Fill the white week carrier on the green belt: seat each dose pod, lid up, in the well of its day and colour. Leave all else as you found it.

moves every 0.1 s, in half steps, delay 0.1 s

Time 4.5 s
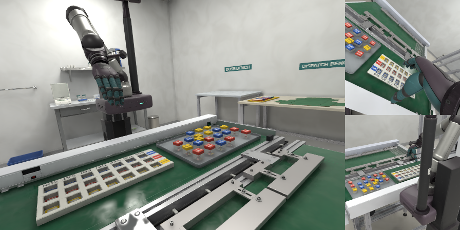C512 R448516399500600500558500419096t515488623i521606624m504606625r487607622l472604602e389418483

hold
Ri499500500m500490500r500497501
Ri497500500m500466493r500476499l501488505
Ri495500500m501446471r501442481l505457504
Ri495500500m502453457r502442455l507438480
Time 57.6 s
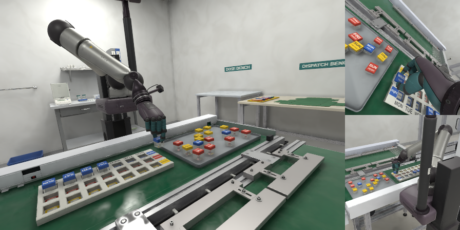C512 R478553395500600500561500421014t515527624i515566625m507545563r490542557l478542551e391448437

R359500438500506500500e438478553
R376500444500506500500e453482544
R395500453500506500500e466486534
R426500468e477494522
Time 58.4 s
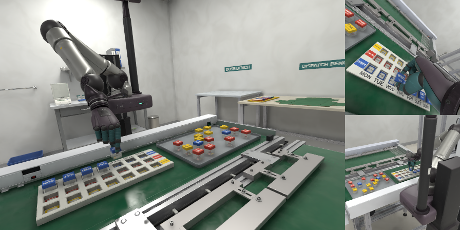C512 R449553382500600500557500418014t515527624i515566625m507545563r490542557l478542551e380445447

hold
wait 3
R501500504
hold
hold
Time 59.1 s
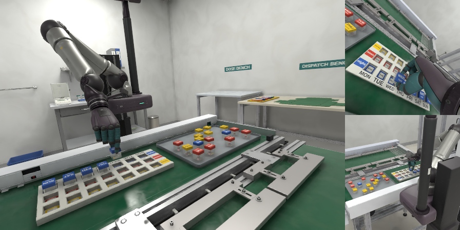C512 R449554382500600500557500418014t515527624i515566625m507545563r490542557l478542551e380444447

hold
R501512501
R501526501
R500534500
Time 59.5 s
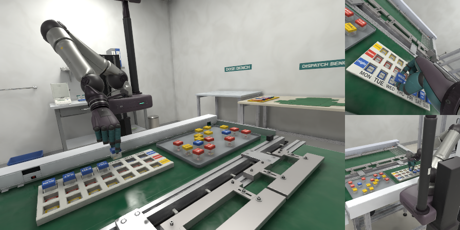C512 R449555382500600500557500418014t515527624i515566625m507545563r490542557l478542551e380446446

R500534500500498500500
R501530501
R501524501
R500518503
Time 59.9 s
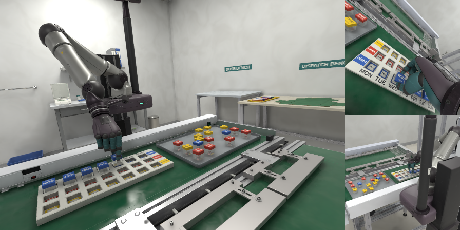C512 R449561382500600500557500418014t515527624i515566625m507545563r490542557l478542551e379451442

R500514503
hold
hold
hold
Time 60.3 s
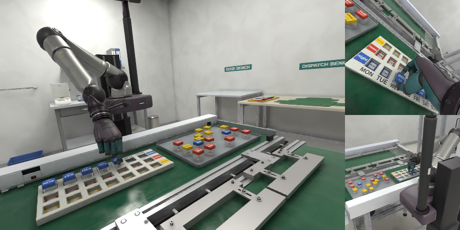C512 R449563382500600500557500418014t515527624i515566625m507545563r490542557l478542551e378453442

Rt500510497i502490497r500501499
Rt500503499i501496499
Rt500499500i500501500r500499500
Rt500497500i499503500r500499501
Rt500496500i500504500
hold
Rt500499500i500502500m500499503r500499502l500499501
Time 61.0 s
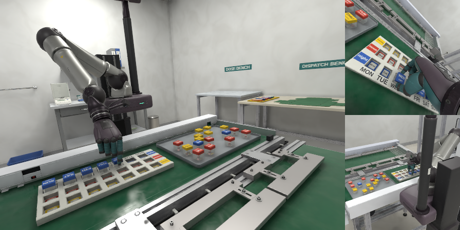C512 R449563382500600500557500418021t515522624i515571625m507545563r490542557l478542551e378453442

Rm500498507l501497503
R499496501m500498507r500499506l500498505
R499488501m499500506
R501478501m499501505r500500503l500500502
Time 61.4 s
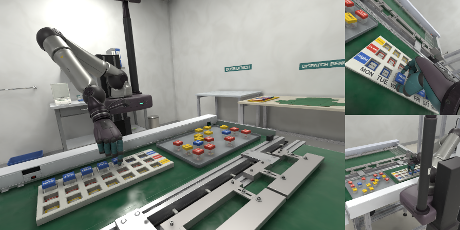C512 R449563381500600500557500418020t515522624i515572625m507543570r490540562l478539556e378452442

R510466507m500500502r500500502l501500502
R522460515m500500502r500500502
R547462527l500500502
R572472539r500500502l500500502
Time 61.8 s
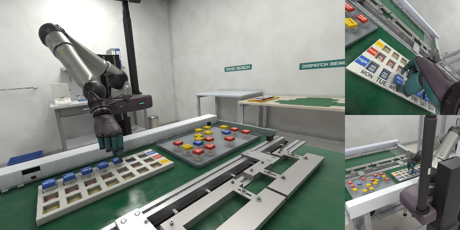C512 R452558383500600500557500418020t515522624i515572625m506543573r490540564l479539558e381447444

R602484552500498500500
R623494563
R635498568e555534445
R640500569499498499500
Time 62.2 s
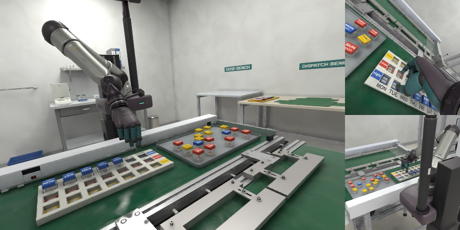C512 R470555391500600501558501419020t515522624i515572625m506543574r490540566l479539560e389449437

R639502572
R641502573
R641500573500498500500
R639502572
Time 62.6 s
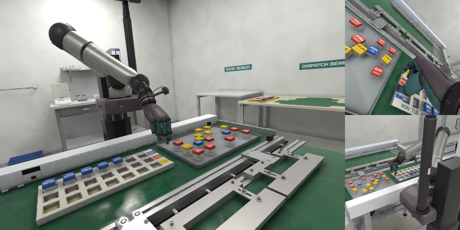C512 R495556403500600500559500419020t515522624i515572625m506543574r490540566l479539560e405455428

R639502572500498500500e627532468
R639502572e631536475
R639502572e633536487
R639502572499498499500e636534498
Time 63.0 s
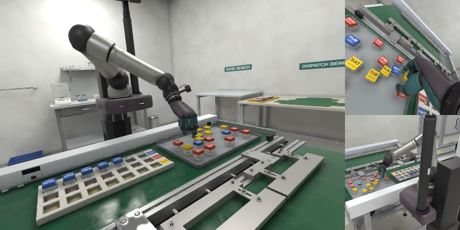C512 R519556415500600500559500420020t515522624i515572625m506543574r490540566l479539560e428460423

R639504572e638536510
R635502570500498500500e632536518
R620502563500498500500e617534525
R599502552e595530525
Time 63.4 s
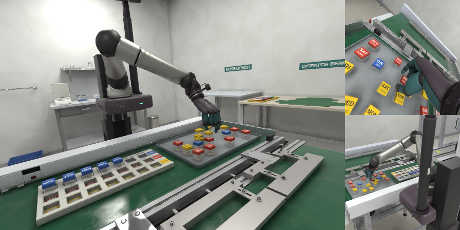C512 R544557427500600500560500420020t515522624i515572625m506543574r490540566l479539560e451466425

R571502537499498499500e566524520
R546500525
R522498512
hold
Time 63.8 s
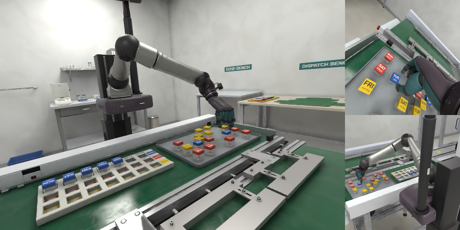C512 R557558434500600500561500421020t515522624i515572625m506543574r490540566l479539560e461469428

hold
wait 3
R496498498
hold
hold
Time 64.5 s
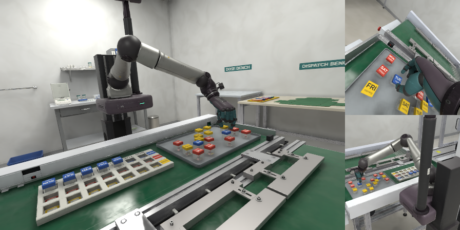C512 R557557434500600500561500421020t515522624i515572625m506543574r490540566l479539560e461469428

R494498500
hold
hold
R497512500t500496500i500503500
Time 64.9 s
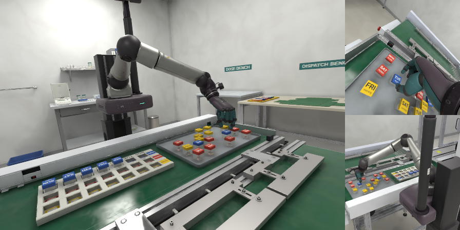C512 R557557434500600500561500421020t515522624i515572625m506543574r490540566l479539560e460469428

R497526500500498500500
R496532501
R496528501
R497518503
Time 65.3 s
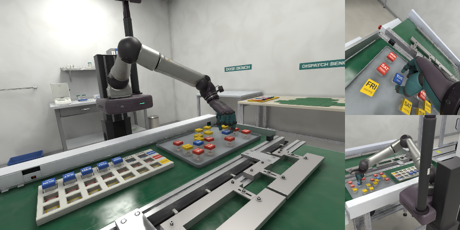C512 R557562434500600500562500421026t515518624i515575625m506543574r490540566l479539560e461471428

hold
hold
hold
Rt500505500i500495500
hold
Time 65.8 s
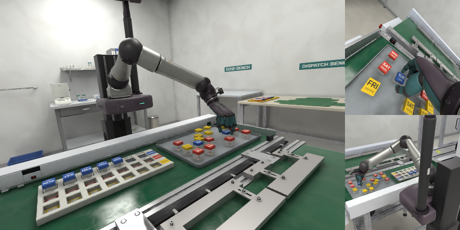C512 R557564434500600500562500421024t515519624i515574625m506543574r490540566l479539560e462472428

Rt500505500i500495500
R497498500t500504500i500495500
Ri500495500
Rt500503500i500495500
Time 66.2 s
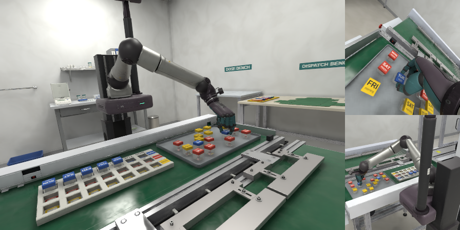C512 R557564434500600500562500421016t515525624i515568626m506543574r490540566l479539560e462472428

Rt500501500i500497499
R497498500t501506499i501493498m500500499r500500499l500500499
Rt501512497i502488496m500500497r500500497l501500497
Rt501514496i502487496
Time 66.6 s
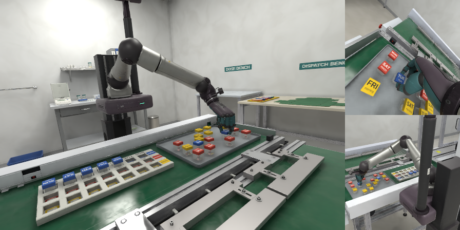C512 R557564434500600500562500421014t515525624i515566625m506543572r490540565l479539558e462472428

R497496500t501514497m500500497r500500497l501501497
R497490500m500500497r500500497
R497480500m500500497l500500498
R497468500m500500497r500500497l500500498
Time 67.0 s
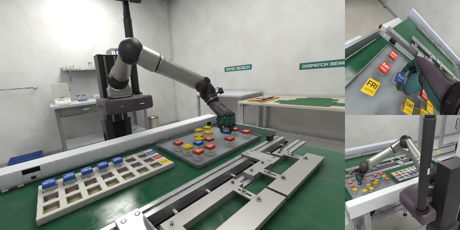C512 R557562434500600500562500421014t515526624i516566625m506543568r491540561l479540555e462471428

R496458501e489482500
R487456495m500500497r499500497l500501498e480480497
R473458489e469476493
R448468477e448470489
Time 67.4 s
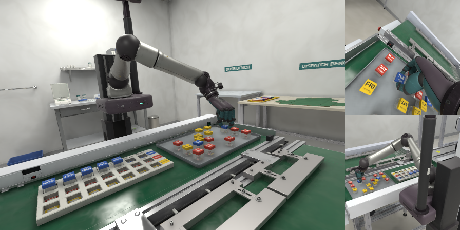C512 R555555433500600500562500421014t515526624i516566625m506544565r490540558l479540553e458467428

R423478465500502500500m500501498r500501499l500501499e428470482
R394486452e402470477
R373492441e380468478
R357498437501502501500m500501499r500501499l500501499e367468485
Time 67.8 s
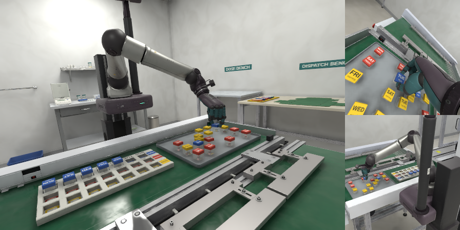C512 R539552425500600500561500421014t515526624i515566625m506544563r490541557l478541552e442462425

R353500435e363470495
R353502435501502501500e361472505
R355500434500502500500t502514496r500502499e362472514
R355500434500502500500e366474524
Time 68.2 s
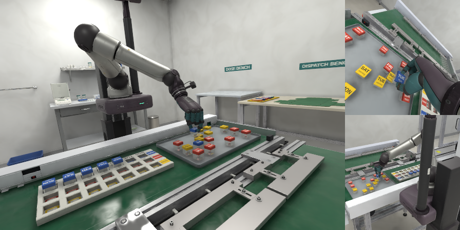C512 R514553414500600500560500420014t515526624i515566625m506545562r490542556l478542551e418457425

R353500432500502500500e370474535
R353502435e376476543
R353502435500502500500e384478552
R353502435e395478558
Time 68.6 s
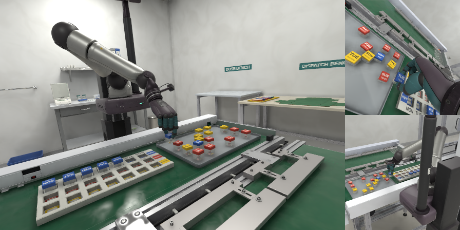C512 R488553402500600500559500420014t515526624i515566625m506545562r490543556l478542551e396452432

R357500437500504500500e411476560
R373500444e431476555
R394500452e452480545
R423500465
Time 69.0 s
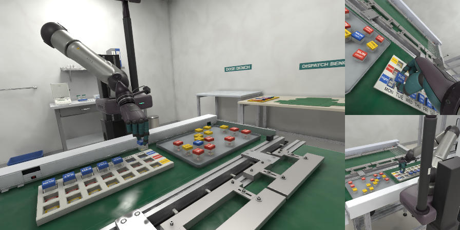C512 R465553392500600500558500419014t515526624i515566625m506545562r490543556l478542551e382448442

R451500477500502500500
R475498491
hold
hold
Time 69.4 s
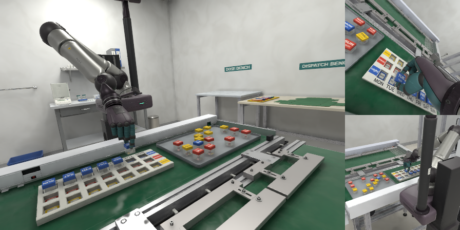C512 R459553388500600500558500418014t515526624i515566625m506545562r490543556l478542551e380447445

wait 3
R503500503
hold
hold
R501498504
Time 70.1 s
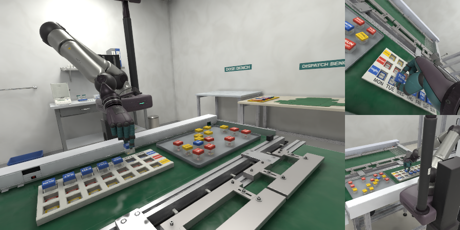C512 R459554388500600500557500418014t515526624i515566625m506545562r490543556l478542551e380447444

hold
hold
hold
R499512501500498500500
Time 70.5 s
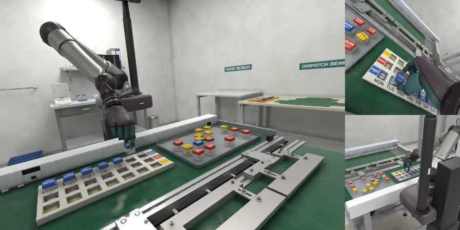C512 R459553389500600500557500418014t515526624i515566625m506545562r490543556l478542551e380447444

R497526500500496500500
R499536499500496500500
R500536500500496500500
R499530501
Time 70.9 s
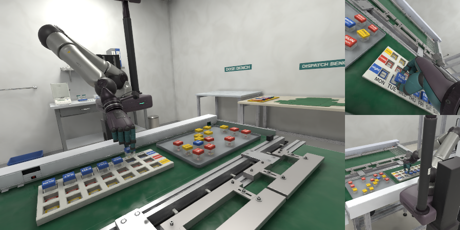C512 R459559388500600501559500419014t515526624i515566625m506545562r490543556l478542551e379452441

R499524501
R499518501
R500514503t500513497i502487497
R500508503
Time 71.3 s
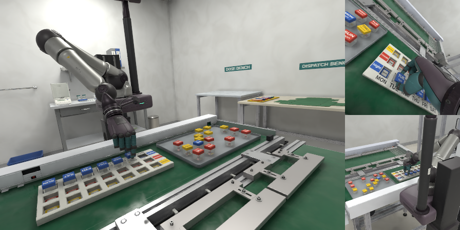C512 R459563388500600501560500420014t515526624i515566625m506545562r490543556l478542551e378456439

R500504503
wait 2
Rt501510498i501490498
Rt500503499i500497499
Rt500499500i500501500
Rt500497500i500503500
Rt500497500i500503500
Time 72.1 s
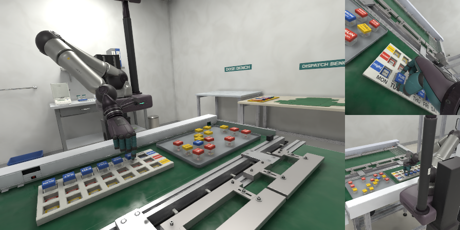C512 R459563388500600500560500420017t515524624i515568625m506545562r490543556l478542551e378457439

hold
Ri500502500m500499503r500498502l500499502
Rm500498507r500499504l500499503
R500496503m500498507r500498507l500499504
R500488503i500501500m500500507l501498505
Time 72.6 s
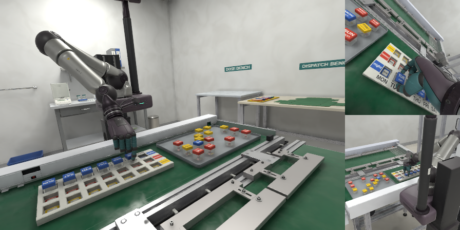C512 R459563388500600501560500420020t514522624i515571625m506543568r490542559l478541553e378457439

R503476503m500500505r500500503l501498504
R511466506m500500502r500500502l500500502
R524460511500498500500m500500502r500500502l500500502
R550464518
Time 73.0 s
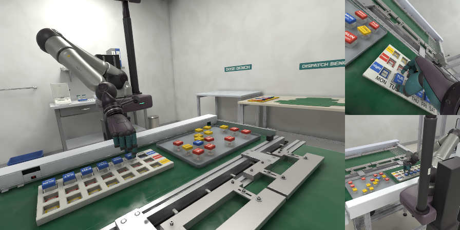C512 R460559389500600500560500420020t514522624i515572625m506543573r490541564l478540558e380452441

R578472528500496500500r500499502
R611486539500494500500
R632496546l501500501
R647502551500494500500e588538436
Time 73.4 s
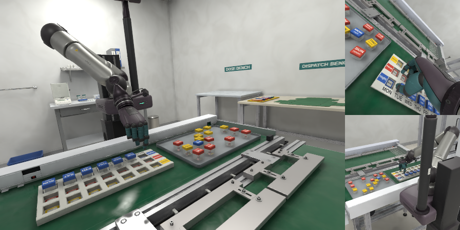C512 R474555393500600501562501421020t514522624i515572625m506543574r490540566l478539559e390452435

R651504552
R653504554499496499500
R648504552497496500500
R632504546497494500500
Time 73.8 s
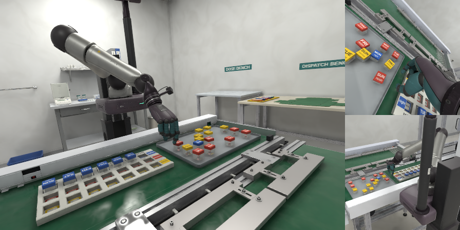C512 R501556402500600501564501423020t514522624i515572625m506543574r490540566l479539560e409458425

R611504539e595530476
R578504528500496500500
R552502520
hold
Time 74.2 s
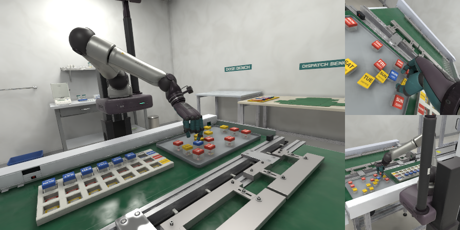C512 R520557408499600500566501425020t515522624i515572625m506543574r490540566l479539560e423462422

R508498506
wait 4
R497498500
hold
hold
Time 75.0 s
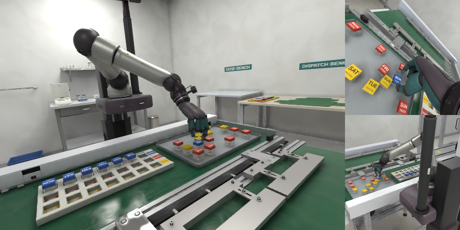C512 R522557409500600500566500425020t515522624i515572625m506543574r490540566l479539560e424462422

hold
R497512500500498500500t501496501i500503500
R497526500
R497534500t500497500
R499530501
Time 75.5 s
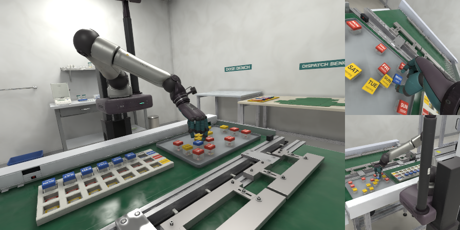C512 R521560408499600500567501426025t515519625i515575625m506543574r490540566l479539560e424464421

R499518501
hold
R499502501
hold
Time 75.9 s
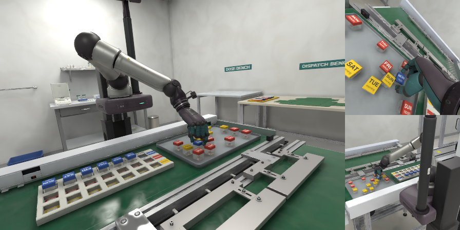C512 R521563408499600500567501426026t515518624i515575625m506543574r490540566l479539560e425466420

hold
Rt500505500i500495500
hold
Rt500505500i500495500
Rt500504500i500495500
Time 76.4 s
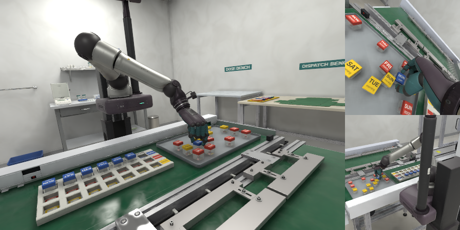C512 R521564408499600500567501426019t515523624i515571625m506543574r490540566l479539560e425466420

Rt500504500i500495500
Rt500504500i500495500
Rt500502499i500497499
Rt501507498i501492497m500500498r500500498l500500498
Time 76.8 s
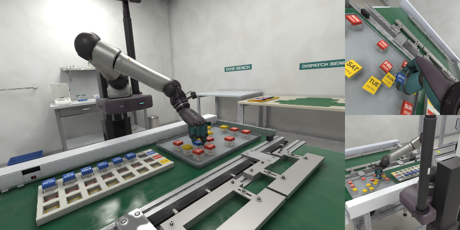C512 R521564408499600500567501426015t515525624i515567626m506543574r490540566l479539560e425466420

Rt501513497i502487496m500500497r500500497
Rt501514497m500500497r500500497l500500497
R499498501i501488497m500500497r500500497
R499490501i501487497m500500497r500500497l501501498
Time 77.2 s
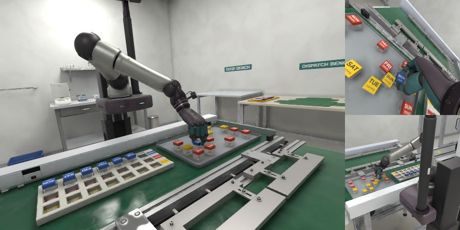C512 R521564408499600500567501426013t515526624i515566625m507544570r490540562l479540556e425466420

R499482501m500500497r500500497l501501498
R499468501m500500497r500500497l500500498
R496458501m500500497r500500497l500500498
R490454498e480474511
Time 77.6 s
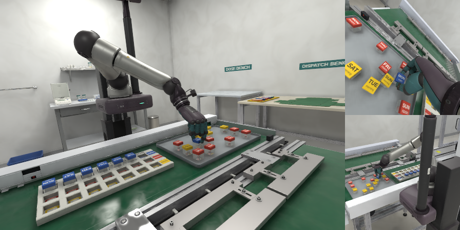C512 R521559408500600500567500426014t515526624i515566625m507544567r491540559l479540554e424463422

R477458497500502500500m500500497r499501498l500501498
R455468490500504500500
R434478485500506500500
R406488476500506500500m500501499r500501499l500501499
